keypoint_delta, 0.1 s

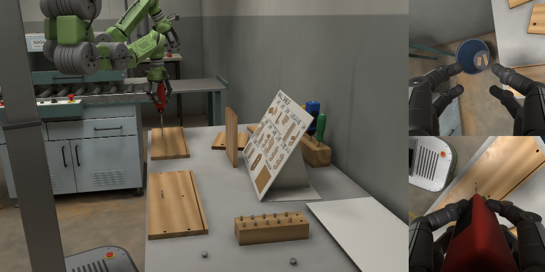R -202 351 1580, 2 100 1, 60 -2 80, 20, tips 20 -17 144, 18 19 145, -18 17 145, -18 -16 144. L -149 141 1829, 39 87 30, -2 34 -94, 40, tips 18 28 147, 18 -28 147, -18 -27 147, -18 28 147. Base. Camera 553, -1 31 95, 100 3 0

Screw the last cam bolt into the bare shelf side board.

R492503508509499511491500488t498532482i501451465m501455467r501545467 L500500500500499499500499499 B500500500
